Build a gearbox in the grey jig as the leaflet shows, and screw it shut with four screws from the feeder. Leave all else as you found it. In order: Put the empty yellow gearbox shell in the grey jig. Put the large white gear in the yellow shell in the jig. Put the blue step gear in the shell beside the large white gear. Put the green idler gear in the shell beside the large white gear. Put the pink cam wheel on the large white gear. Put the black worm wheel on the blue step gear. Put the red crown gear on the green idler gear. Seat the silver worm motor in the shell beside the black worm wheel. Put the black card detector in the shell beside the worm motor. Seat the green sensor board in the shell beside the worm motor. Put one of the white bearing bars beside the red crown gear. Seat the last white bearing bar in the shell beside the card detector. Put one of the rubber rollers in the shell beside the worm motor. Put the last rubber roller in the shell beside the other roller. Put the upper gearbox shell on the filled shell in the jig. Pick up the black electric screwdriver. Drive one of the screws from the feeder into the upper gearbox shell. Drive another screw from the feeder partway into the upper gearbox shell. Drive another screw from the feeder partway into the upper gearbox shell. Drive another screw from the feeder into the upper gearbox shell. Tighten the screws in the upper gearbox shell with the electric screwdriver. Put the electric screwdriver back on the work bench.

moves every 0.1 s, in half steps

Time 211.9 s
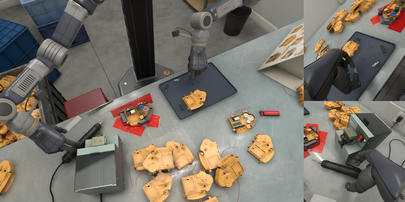C560 R414665306512595528574510433060t515510624i523584625m506585625r490540566l479539560e394630381 L532674384490600502493497600009t517470607i518437608m507455563r490457556l478458551e603619452

L419500434498482509500e444542386
L419500434498482509500e436536394
L420502436498482509500e428530405
L420500436496484509500e425520414
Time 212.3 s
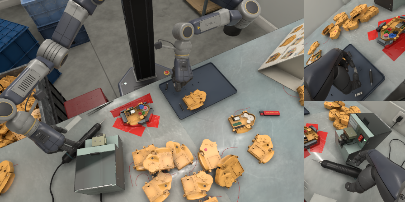C560 R414665306512595528574510433060t515510624i523584625m506585625r490540566l479539560e394630381 L514674369483599500479497598010t517470607i518437608m507455563r490457556l478458551e589628428

L418500436496484509500e423516423
L419500434496482509500e418512430
L420500436496482509500e416506437
L420500436496482509500e413502444
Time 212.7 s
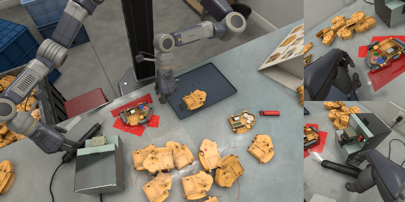C560 R414665306512595528574510433060t515510624i523584625m506585625r490540566l479539560e394630381 L495674354477597496466496594010t517470607i518437608m507455563r490457556l478458551e571630412

L420500436496484507500e411498450
L425502441496484507500e414496460
L433506447494486508500e422494470
L456512464495490505500
